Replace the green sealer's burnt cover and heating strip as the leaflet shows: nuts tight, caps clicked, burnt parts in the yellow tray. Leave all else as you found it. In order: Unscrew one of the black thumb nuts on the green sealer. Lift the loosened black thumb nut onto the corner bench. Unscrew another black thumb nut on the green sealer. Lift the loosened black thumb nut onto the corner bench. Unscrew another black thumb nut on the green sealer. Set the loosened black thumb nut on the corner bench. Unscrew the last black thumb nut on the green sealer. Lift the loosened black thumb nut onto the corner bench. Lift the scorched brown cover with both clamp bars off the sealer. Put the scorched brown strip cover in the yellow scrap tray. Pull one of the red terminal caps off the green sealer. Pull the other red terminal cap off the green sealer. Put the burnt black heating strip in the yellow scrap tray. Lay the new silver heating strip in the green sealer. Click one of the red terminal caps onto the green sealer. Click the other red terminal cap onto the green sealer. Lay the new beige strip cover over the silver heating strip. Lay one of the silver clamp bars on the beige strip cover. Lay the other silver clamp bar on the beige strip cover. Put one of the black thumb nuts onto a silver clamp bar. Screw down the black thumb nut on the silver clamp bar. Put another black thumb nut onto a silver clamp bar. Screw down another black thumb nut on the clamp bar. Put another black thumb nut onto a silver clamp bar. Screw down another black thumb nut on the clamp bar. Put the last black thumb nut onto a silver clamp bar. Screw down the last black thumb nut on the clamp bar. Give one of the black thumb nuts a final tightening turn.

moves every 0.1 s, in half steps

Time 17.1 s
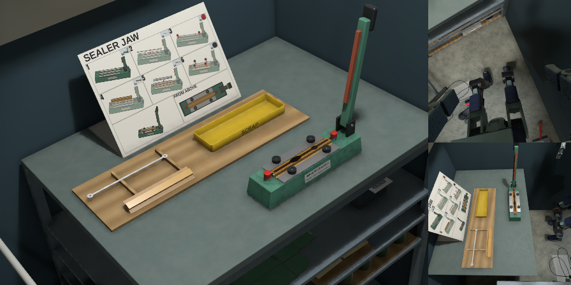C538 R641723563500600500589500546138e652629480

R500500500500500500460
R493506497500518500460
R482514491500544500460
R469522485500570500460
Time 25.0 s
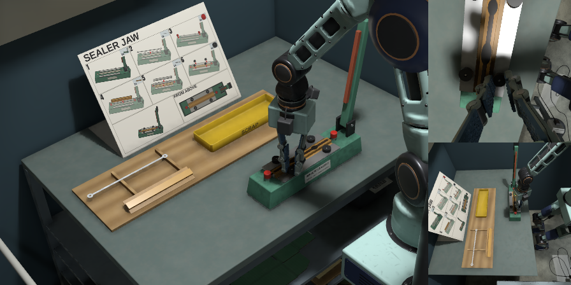C538 R529768563500600500594500467019e575635524

R500500500501380498500
R500500500501384498500e520506521
R500500500501382498500
R499500502501382498500
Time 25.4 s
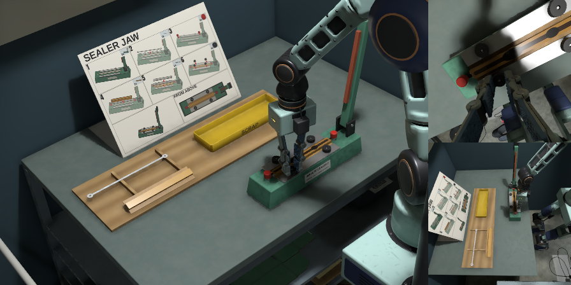C538 R529768563500600500585500553019e580636528

R500500500501382498500
R500500500501382498500
R500500500501382498500e524510525
R500500500501380498500
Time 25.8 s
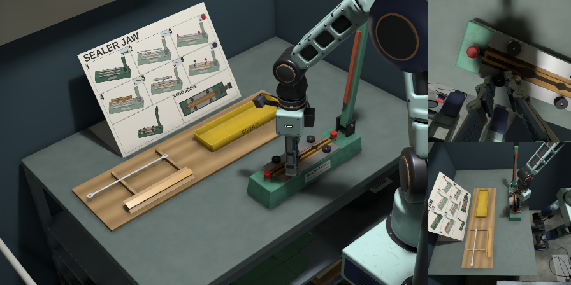C538 R529768563500600500512500599019e584637532

R500500500500380500500
R500500500500382500500
R500500500500382500500e535520536
R500500500500382500500
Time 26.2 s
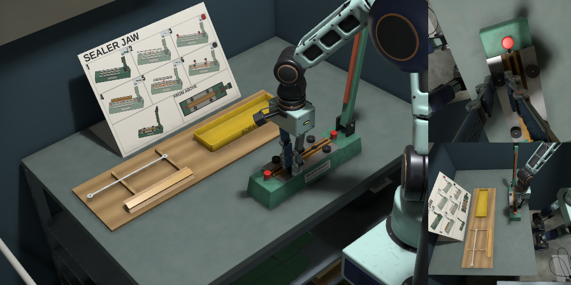C538 R529768563500600500429500571019e591641539

R500500500500382500500
R500500500500382500500
R500500500500390500500e537534543
R500500500500430500500
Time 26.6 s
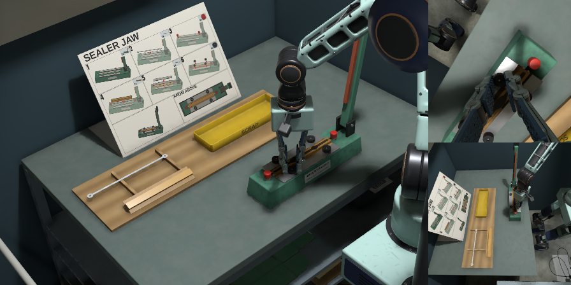C538 R529768564500600500400500501019e599647547

R500500500500476500500
hold
hold
R501500498500550500510
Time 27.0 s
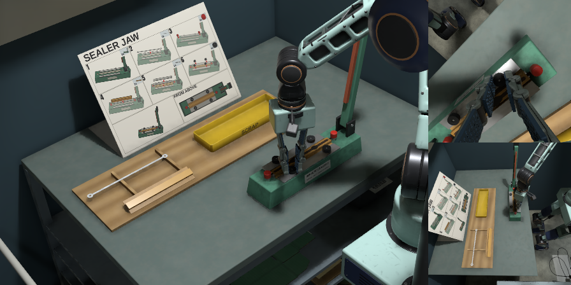C538 R529768564500600500402500481019e600648549

R501500498500600500500
R500500500500618500500
R500500500500618500500
R500498500500620500500
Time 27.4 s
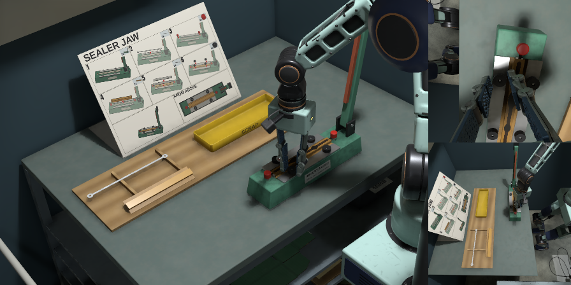C538 R529768563500600500418500558030e592641540

R498498499499620502500e470482468
R500498500499620502500
R502500501500618500500
R500500500500618500500
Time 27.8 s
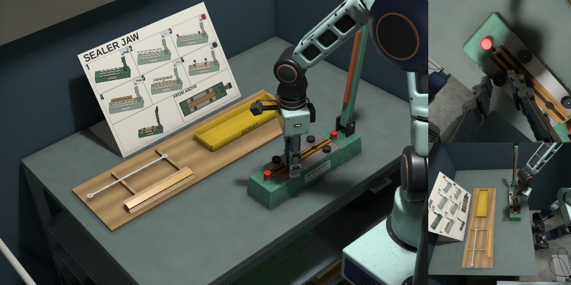C538 R529768563500600500495500600030e585637533

R500500500500618500500
R500500500500620500500
R498500499499620502500e483496484
R500500500499618502500
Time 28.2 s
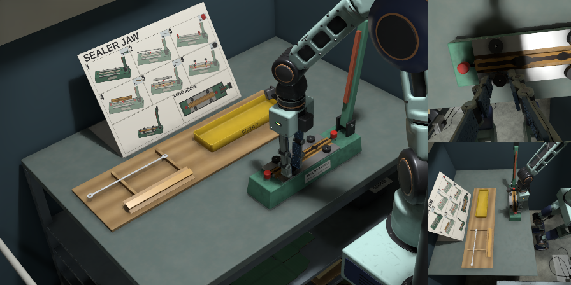C538 R529768563500600500575500567030e580636528

R502500501500620500500
R500500500500618500500
R498498499500618500500
R500498500500620500500
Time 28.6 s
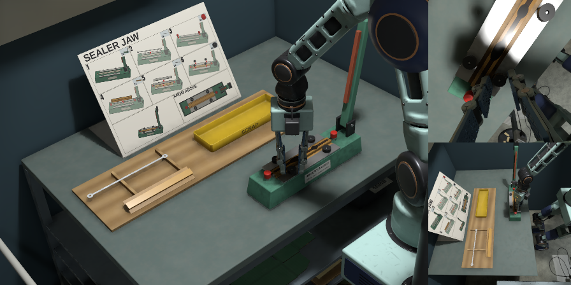C538 R529768563500600500599500483030e576635524

R500500500500620500500
R500502500499616502500
R500500500499618502500e493500491
R500500500500620500500
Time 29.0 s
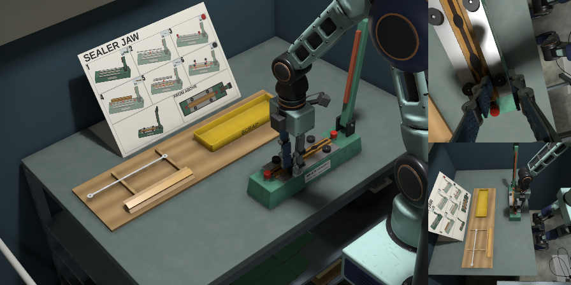C538 R529768563500600500558500419030e573634522

R500500500500604500482
R500500500500520500500
R502500501501430498500
R502500501501388498500
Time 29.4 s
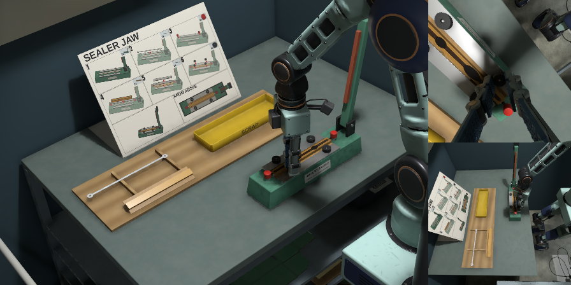C538 R529768563500600500532500405020e572634521

R500500500500380500500
R500500500500382500500e519502516
R500500500500382500500
R500500500500382500500
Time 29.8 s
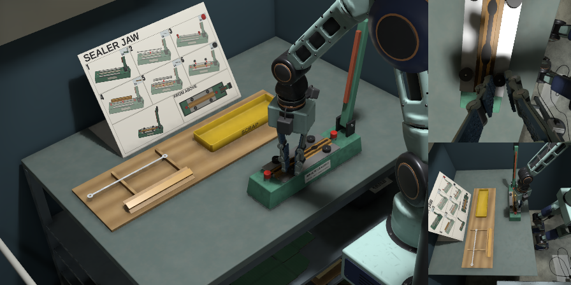C538 R529768563500600500594500466019e576635524

R500500500500380500500
R500500500500380500500
R500500500501380498500
R500500500501382498500e521506522
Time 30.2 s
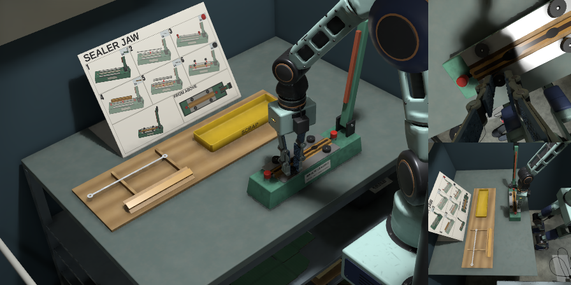C538 R529768563500600500584500554019e579635527

R500500500501384498500
R500500500500380500500
R500500500500380500500
R500500500501382498500
